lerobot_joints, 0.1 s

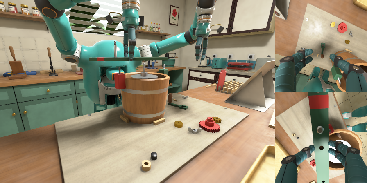R joints 145 39 -85 75 -60 99 77, 492 11 292, -1 -2 -100, -99 15 1, 34, tips 0 -25 145, 12 26 147, -12 26 146. L joints 129 96 -75 99 -68 109 -19, 452 371 285, 1 0 -100, 57 -82 1, 45, tips 0 32 145, 12 -30 147, -12 -31 146. Torso joints 386. Base. Camera 967 -123 296, -91 31 -28, 33 95 0
{"right_j1.pos": 144.7, "right_j2.pos": 39.3, "right_j3.pos": -84.8, "right_j4.pos": 75.4, "right_j5.pos": -60.1, "right_j6.pos": 98.8, "right_j7.pos": 76.9, "right_grip.pos": 27, "right_thumb_x.pos": 0.0, "right_thumb_y.pos": -24.9, "right_thumb_z.pos": 145.1, "right_index_x.pos": 11.5, "right_index_y.pos": 26.1, "right_index_z.pos": 146.6, "right_middle_x.pos": -11.5, "right_middle_y.pos": 26.3, "right_middle_z.pos": 146.4, "left_j1.pos": 128.8, "left_j2.pos": 96.2, "left_j3.pos": -74.7, "left_j4.pos": 99.4, "left_j5.pos": -67.8, "left_j6.pos": 109.0, "left_j7.pos": -19.0, "left_grip.pos": 36, "left_thumb_x.pos": 0.0, "left_thumb_y.pos": 31.5, "left_thumb_z.pos": 145.4, "left_index_x.pos": 11.5, "left_index_y.pos": -30.1, "left_index_z.pos": 146.5, "left_middle_x.pos": -11.5, "left_middle_y.pos": -30.7, "left_middle_z.pos": 146.5, "t1.pos": 386.0, "forward.pos": 0.0, "left.pos": 0.0, "turn_left.pos": 0.0}

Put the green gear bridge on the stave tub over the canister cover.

{"right_j1.pos": 145.3, "right_j2.pos": 32.7, "right_j3.pos": -82.5, "right_j4.pos": 71.0, "right_j5.pos": -60.5, "right_j6.pos": 99.2, "right_j7.pos": 70.0, "right_grip.pos": 15, "right_thumb_x.pos": 0.0, "right_thumb_y.pos": -2.6, "right_thumb_z.pos": 136.8, "right_index_x.pos": 11.5, "right_index_y.pos": 6.5, "right_index_z.pos": 139.8, "right_middle_x.pos": -11.5, "right_middle_y.pos": 7.5, "right_middle_z.pos": 140.4, "left_j1.pos": 128.8, "left_j2.pos": 96.3, "left_j3.pos": -74.7, "left_j4.pos": 99.5, "left_j5.pos": -67.7, "left_j6.pos": 108.9, "left_j7.pos": -19.0, "left_grip.pos": 36, "left_thumb_x.pos": 0.0, "left_thumb_y.pos": 31.2, "left_thumb_z.pos": 145.4, "left_index_x.pos": 11.5, "left_index_y.pos": -29.7, "left_index_z.pos": 146.5, "left_middle_x.pos": -11.5, "left_middle_y.pos": -30.1, "left_middle_z.pos": 146.4, "t1.pos": 386.1, "forward.pos": 0.0, "left.pos": 0.0, "turn_left.pos": 0.0}
